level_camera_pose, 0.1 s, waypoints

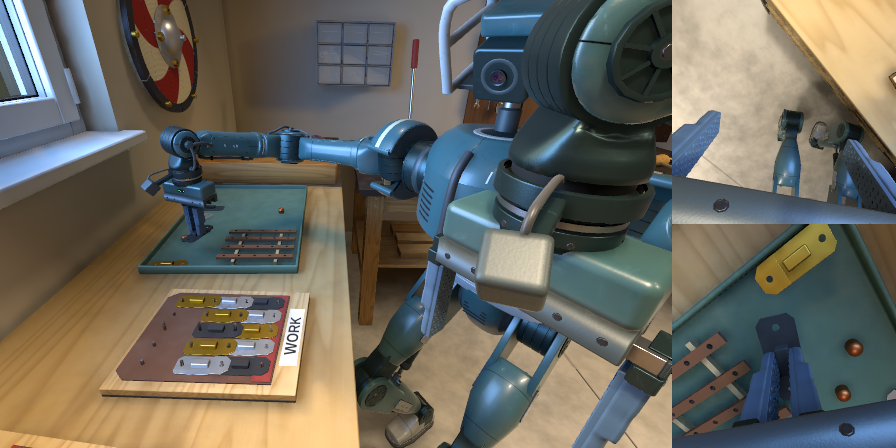R -326 383 701, 1 100 0, -94 1 35, 11. L 125 205 168, 0 100 0, -58 0 82, 110. Base. Camera 455, 1 46 89, 100 -2 0
R418596425501600500406501535011 L531551292500600500442500582110 B500500500

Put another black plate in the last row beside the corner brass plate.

R422590411501600500420501560000
